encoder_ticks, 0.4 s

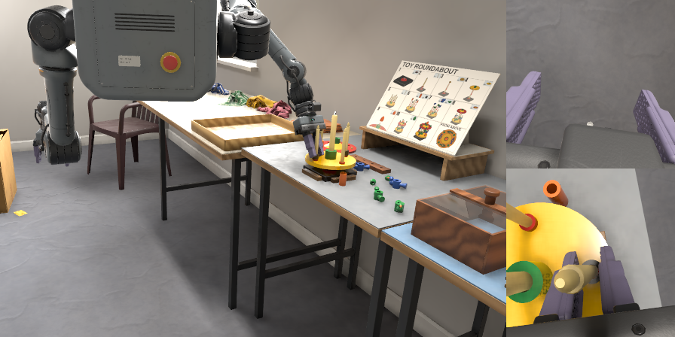R joints 109 -7 136 122 22 20 138, 220 -490 881, -48 -22 -85, -41 91 0, 21. L joints 7 4 23 93 4 -87 -28, 479 454 754, 21 11 -97, 1 -99 -11, 94. Torso joints 409. Base. Camera -1173 -177 1300, 94 -7 -32, -6 -100 4
3283,1967,3595,3433,2302,2278,3614,21,2123,2090,2315,3110,2097,1058,1730,94,409,0,0,2048

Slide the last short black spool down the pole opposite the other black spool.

3283,1967,3595,3434,2302,2277,3613,35,2123,2090,2315,3110,2097,1058,1729,94,409,0,0,2048
